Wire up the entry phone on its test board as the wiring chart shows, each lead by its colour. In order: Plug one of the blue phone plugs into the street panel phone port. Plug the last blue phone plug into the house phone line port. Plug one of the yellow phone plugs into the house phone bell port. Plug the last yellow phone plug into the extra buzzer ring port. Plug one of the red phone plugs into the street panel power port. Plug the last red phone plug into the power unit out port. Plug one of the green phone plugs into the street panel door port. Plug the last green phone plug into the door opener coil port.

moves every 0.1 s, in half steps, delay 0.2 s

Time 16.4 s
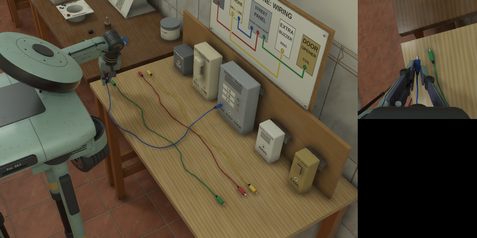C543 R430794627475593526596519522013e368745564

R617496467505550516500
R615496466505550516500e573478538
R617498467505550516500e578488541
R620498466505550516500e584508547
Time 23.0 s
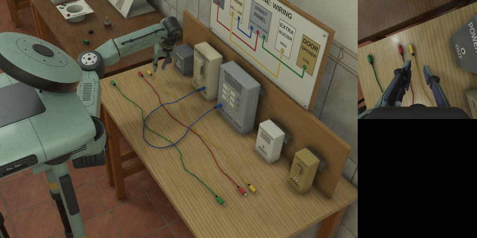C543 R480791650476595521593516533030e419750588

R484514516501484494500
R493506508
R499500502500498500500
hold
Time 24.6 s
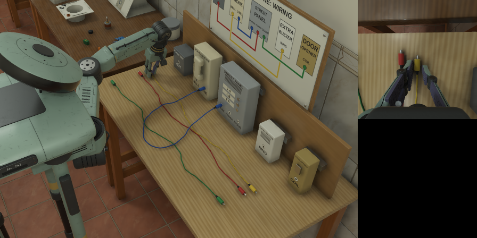C543 R472806657479597515585511552022e416758590

R500502500500500500478
hold
hold
hold
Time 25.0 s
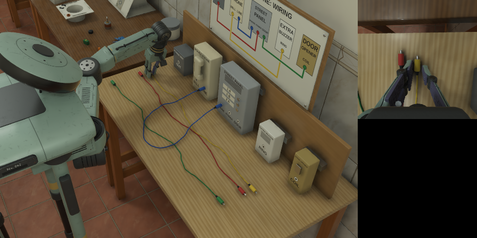C543 R472806657479597515585511552015e416758590

hold
R500502500
hold
hold
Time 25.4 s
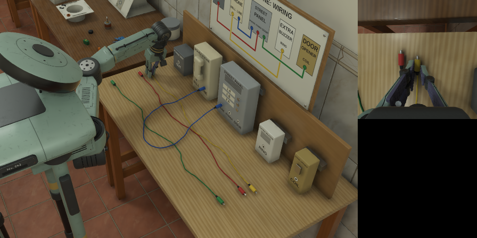C543 R472806657479597515585511552013e416758590

R500488500498510495500
R502472501497522489500
R504454497497536485500
R509448491496546479500e460484489
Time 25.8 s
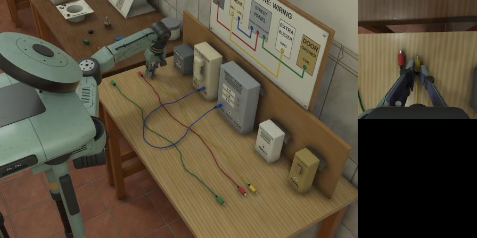C543 R472804657482597515588509548013e414758590

R518456480495550476500
R529470468493552476500
R541486456493554475500
R545492448493552476500
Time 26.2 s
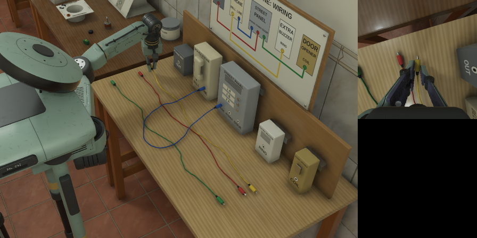C543 R476794653505599514599493511013e406757588

R544496447493550476500e478528499
R545496448493552476500
R546496446493554476500
R547496444493552476500
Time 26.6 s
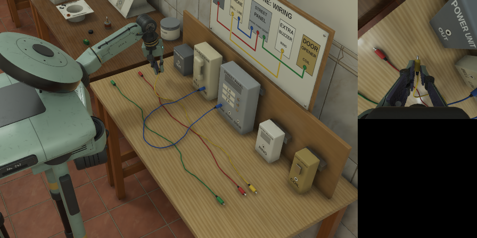C543 R484793643524597506595478478013e401763588

R545496445493550476500
R546496443493552476500e513534505
R545496445492552477500
R545496452494548478500
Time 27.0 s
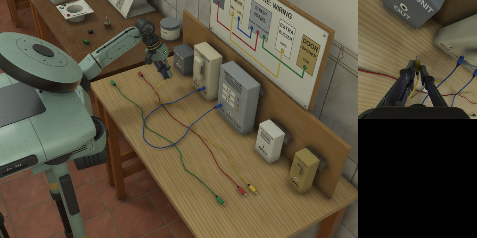C543 R494792631541591489574460445013e402772589

R548502472495536484500
R549512491497524489500
R546516508498512495500
R539516517e540498506
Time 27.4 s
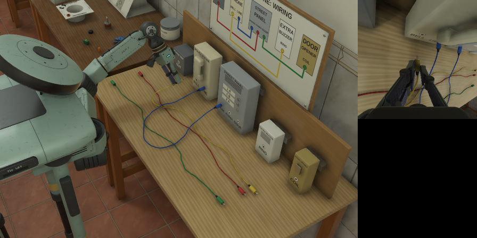C543 R505792623546584472547449428013e411777591

R524510514e523492504
hold
hold
hold
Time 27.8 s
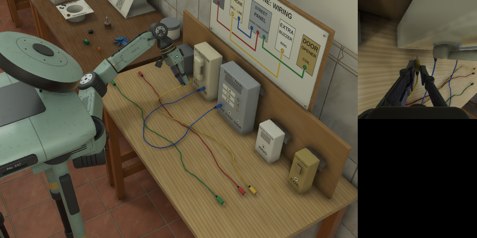C543 R511795625546583470544448426013e416777592

hold
hold
R509500505
R516500512500502500500
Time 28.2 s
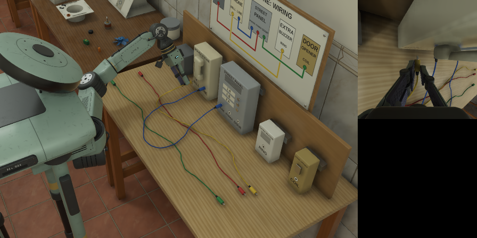C543 R511794625547583470544449426013e416776592

R518500512
R514500508
R512500507
R511500509
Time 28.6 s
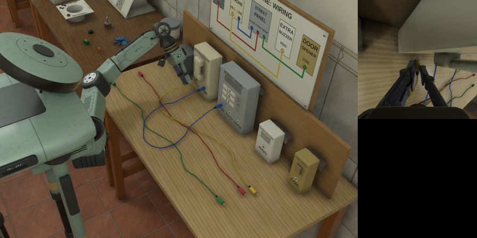C543 R515794627546583469543449426013e421775592

R512500507
R514500508
R516500509501498498500
R517500510
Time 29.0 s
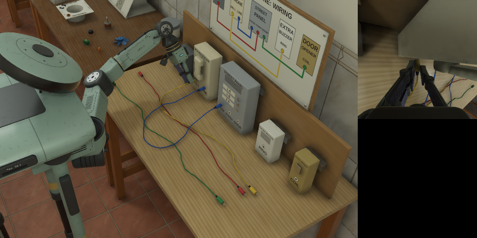C543 R516794629545583469543449426013e424774592

R516502509
hold
R507500504
R502500501
R500500500
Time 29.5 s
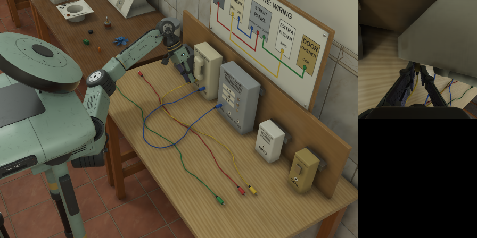C543 R517794629545583469544448426013e426774592

R497500498
hold
hold
R498500499500502500517
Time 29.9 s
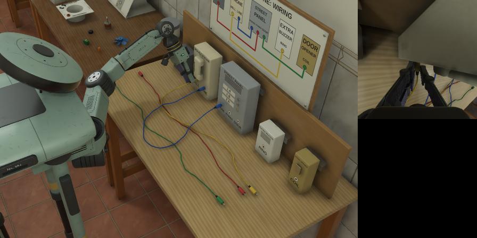C543 R517794629547583470544449426013e424775592

hold
hold
hold
hold
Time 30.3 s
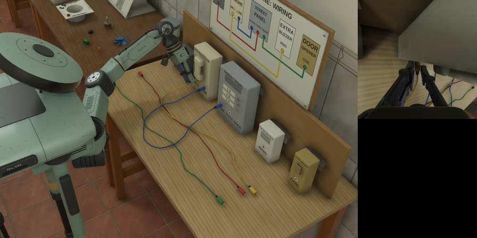C543 R517794629547583470543449426026e424775592

hold
R497496498
R478484494
R464470482501504498500e463490497
R484470443508516498500e464492498
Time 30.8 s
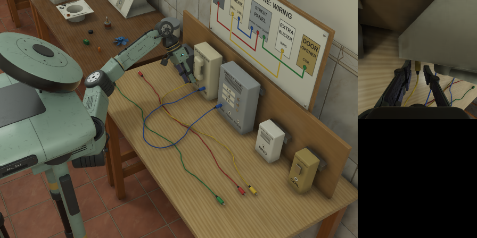C543 R516794629546583469543449426029e423775592

R519484405514528496500e484504500
R541494381516536495500e501510503
R546504377515538497500e514512503
R551500377516540495500e528502504
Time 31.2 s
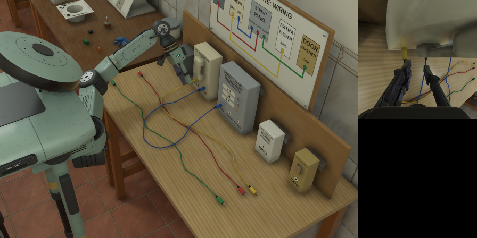C543 R516789614544584469531454417030e418775592

R552500374518542496500e539500504
R551500373518540496500e549494502
R550500374516540495500e550490501
R550500379516538495500e558488498
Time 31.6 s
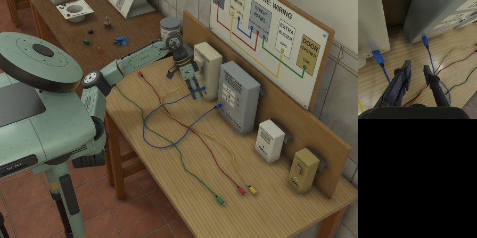C543 R528789584536588469500467406030e425775592

R551500377516538495500e569488495
R551500377516538495500e574482491
R552498375516540495500e584474485
R550500379516540495500e587476480
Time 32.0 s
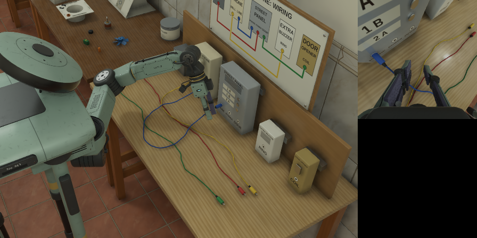C543 R537789560531591471475478406030e440771591

R550500374516540495500e596474471
R549500380516538495500e596474464
R552500375517538494500e602472454
R551500377517538494500e599470446
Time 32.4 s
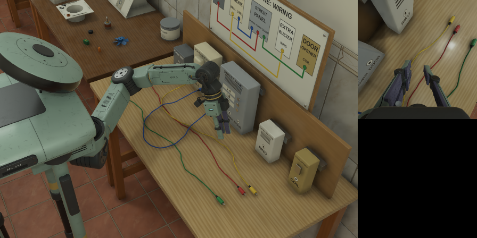C543 R548789534525593475448491415030e460765585

R551500377516538495500e601472435
R549510383516538495500e595478429
R543520394515534494500e579484432
R533524420512526495500
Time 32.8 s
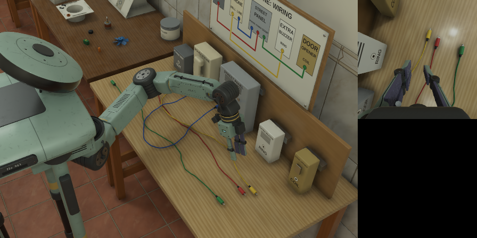C543 R559790507521596480425503434030e482759571

R521524450507518495500
R512516475504510497500
hold
hold
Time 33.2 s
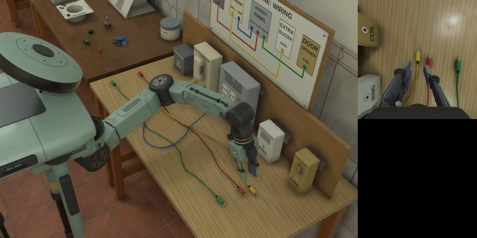C543 R566794492521597484415510449030e492759563

hold
hold
hold
R504514497500500500492
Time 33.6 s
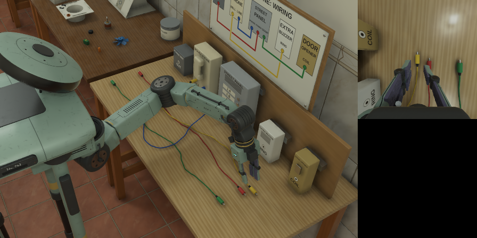C543 R566795491521597484415510449030e492759563

R506528494
R508534493
R507530495
R505526496
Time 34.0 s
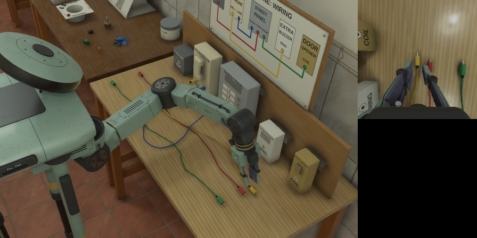C543 R567799490521597484415510449022e493761562

R505522496
R505520496
R504518497e500502500
R501510498
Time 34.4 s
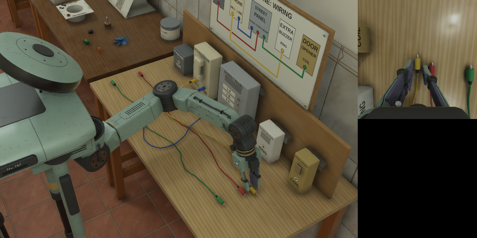C543 R568805490521597484415510449022e493764562

hold
hold
R500502500500502500478
hold
hold
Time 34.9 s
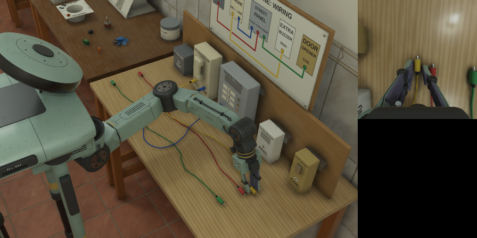C543 R568806489521597484414510450022e493764562

hold
hold
hold
hold
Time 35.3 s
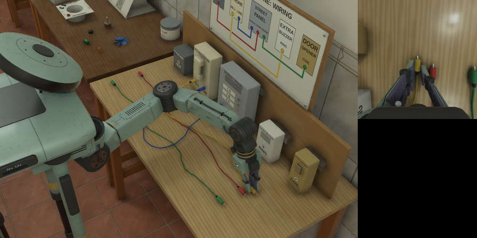C543 R568806489521597484414510450013e493764562

hold
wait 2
R500490500498488499500
R500480500497476501500
R502466501497464501500
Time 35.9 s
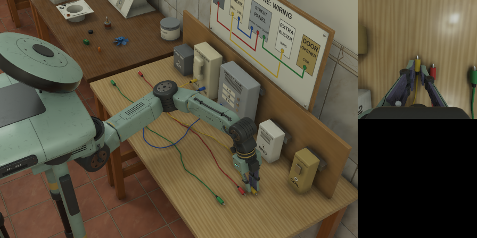C543 R568806489521597484415510449012e493764562

R502460501497454501500
R501460507497448501500e497462494
R498466515496446500500e491464500
R495474525496446500500e485468506
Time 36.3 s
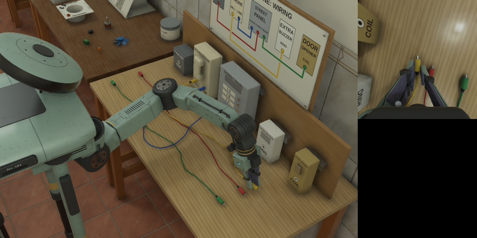C543 R569798490525596489433509426012e493758561

R495480534496446503500
R494488540496446503500
R492492546496446500500
R491494548497446501500
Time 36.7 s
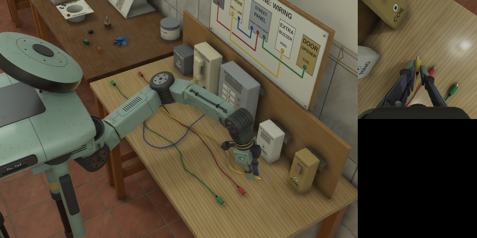C543 R568793496527596497468506405012e490752562

R491494548497448501500e480480512
R491494548497446501500e481478510
R491494548497446501500e483484509
R494496547496448503500e487488507
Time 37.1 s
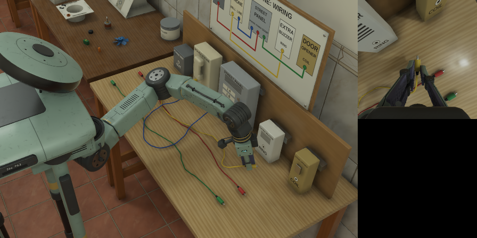C543 R566792506526596505508503400012e485749565

R500498546496452503500e487490507
R512502544497462501500
R524508539498474499500
R532514529500488500500
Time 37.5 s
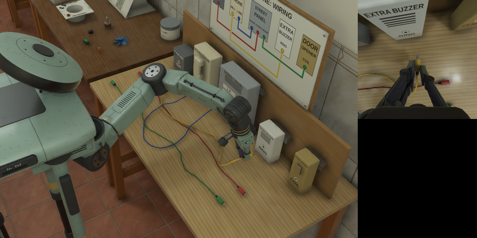C543 R565791516522597511544500410012e483747567

R534514521
R523508513
R507504504
hold
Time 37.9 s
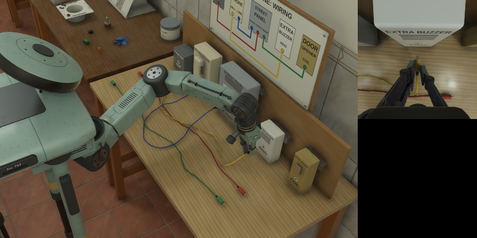C543 R572794522521597513551500414012e486749565

hold
R509500505500498500500
R518500508
R518502508
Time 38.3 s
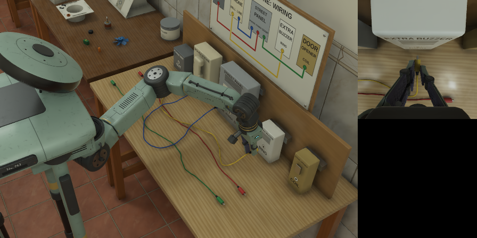C543 R572794522521597513551500414012e486749565

R514502508
R512500507e502496497
R512498507e503494495
R512498507
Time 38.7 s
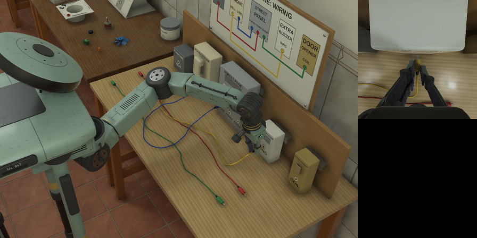C543 R576794524521597513552500414012e488750564

R514500508
R516500509
R517500510
hold
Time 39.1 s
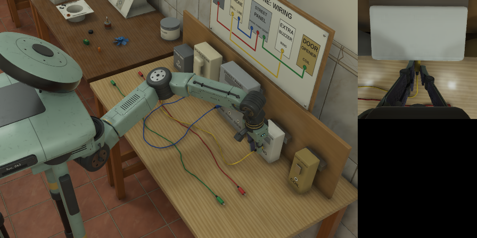C543 R577794525520597513552501414012e489750563

hold
R505500503
R502500501
R498500499
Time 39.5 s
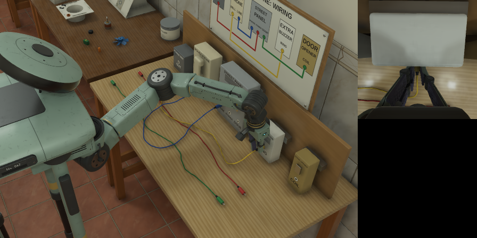C543 R578794526520597513552501414012e489750562

R497500498
hold
hold
R500500500
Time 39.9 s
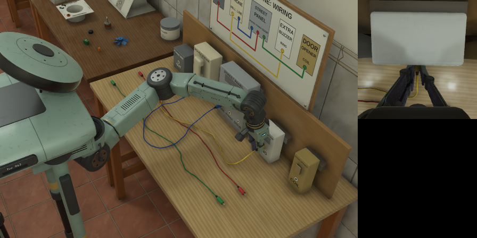C543 R578794526521597513552500414012e488750563

hold
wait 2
R498500499500500500517
hold
hold
